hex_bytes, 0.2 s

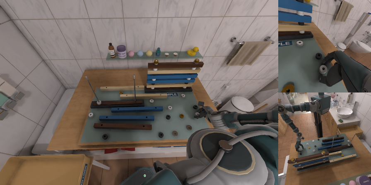R 397 641 348, -23 94 25, 73 0 68, 40, tips 15 19 124, 23 74 125, 6 74 125, -10 40 66, -22 39 59. Base. Head -32 50. Camera 1520, 0 76 65, 100 0 0

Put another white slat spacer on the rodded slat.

8008008008008008009E87FF8298008007E68008027E7809800800800800800800800800800800800
